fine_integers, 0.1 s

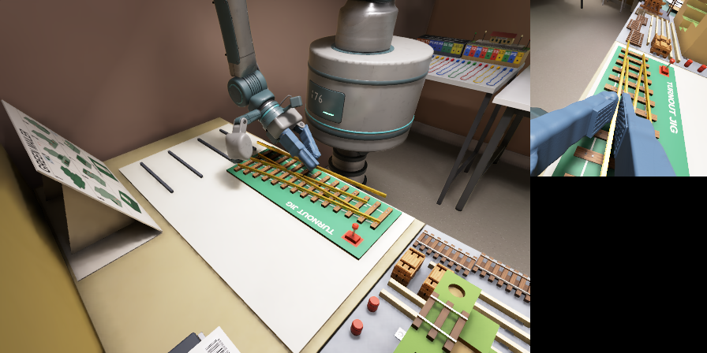R 344 167 740, -20 82 -54, 97 26 3, 3. Base. Camera 744 575 1126, -43 -67 -60, -83 56 -2
34399,16663,74035,-13554,-17927,-7714,320,0,0,0

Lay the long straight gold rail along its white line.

33412,17902,73756,-14345,-17477,-8152,0,24,-9,-1
